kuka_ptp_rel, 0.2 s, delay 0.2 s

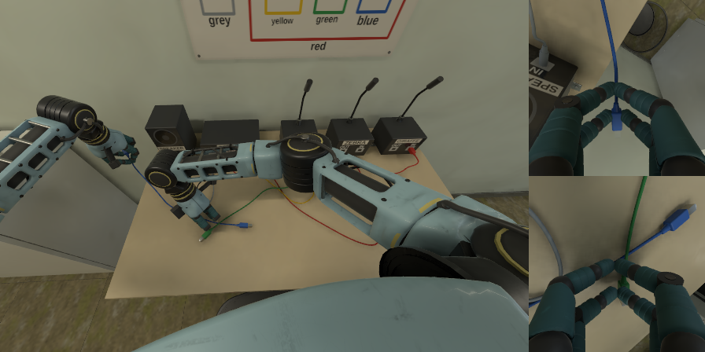R joints 71 -9 -94 62 85 -95 -141, 379 74 24, -26 -18 -95, -78 -54 31, 0, tips 18 -10 129, 19 5 127, -19 7 128, -19 -6 128. L joints 69 41 -67 75 -118 78 136, 634 277 112, 32 3 -95, -26 96 -6, 0, tips 18 2 130, 19 -7 131, -19 -11 130, -19 11 131. Torso joints 652. Base. Head -17 55. Camera 123 -19 581, 54 -17 -82, -29 -96 0

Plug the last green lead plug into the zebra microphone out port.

R: PTP_REL {A1 0.81, A2 1.19, A3 -1.31, A4 2.56, A5 1.35, A6 0.87, A7 1.39}
R: GRIP(13.9)
R: SET_middle({middle_x 0.0, middle_y 3.0, middle_z 1.0})
L: PTP_REL {A1 0.08, A2 -0.01, A3 0.03, A4 -0.02, A5 0.04, A6 0.09, A7 -0.03}
SET_torso({t1 -0.9})
